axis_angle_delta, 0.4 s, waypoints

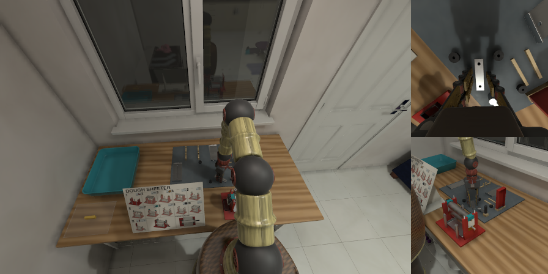R 509 -207 30, 0 1 -100, 56 -83 0, 36. Base. Camera 50 152 1089, 60 -31 -74, -46 -89 0

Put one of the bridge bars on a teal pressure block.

position: 0.0 0.0 0.0; rotation: -0.29 -0.91 -0.29 0.3; gripper: 0.0
base: 0.0 0.0 0.0
